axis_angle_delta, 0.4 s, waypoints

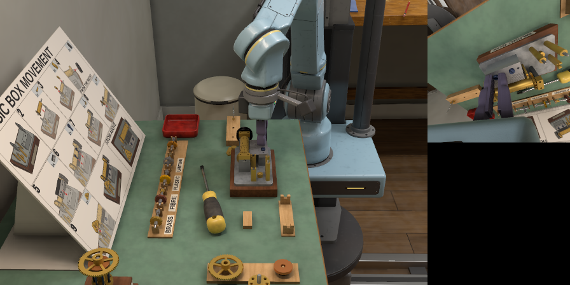R 494 -140 68, 2 1 -100, 98 -20 2, 8. Base. Camera 1441 -172 641, -85 -6 -52, -5 100 -4

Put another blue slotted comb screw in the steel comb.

position: -0.2 -0.2 -0.2; rotation: 0.00 0.00 -1.00 45.5; gripper: 0.0
base: 0.0 0.0 0.0
